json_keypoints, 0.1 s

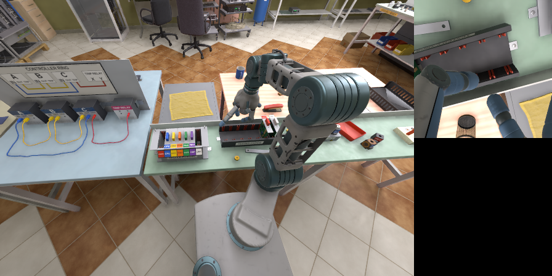R 511 -66 215, 5 5 -100, 89 46 7, 22, tips 0 -20 158, 124 0 138, 0 20 157, -124 0 138. Base. Camera 13 155 738, 59 -6 -81, -10 -99 0
{"arm": {"points": [504.5, -71.8, 334.3, 492.5, -75.5, 213.1, 529.6, -56.3, 216.1], "thumb": [0.0, -20.4, 157.5], "index": [123.8, 0.0, 138.4], "middle": [0.0, 20.4, 157.3], "ring": [-123.9, 0.0, 138.2]}, "base": [0.0, 0.0, 0.000]}

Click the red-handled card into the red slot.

{"arm": {"points": [520.8, -140.0, 331.2, 505.2, -149.8, 210.8, 531.3, -117.2, 212.0], "thumb": [0.0, -20.1, 157.6], "index": [123.4, 0.0, 138.5], "middle": [0.0, 20.2, 157.5], "ring": [-123.5, 0.0, 138.3]}}
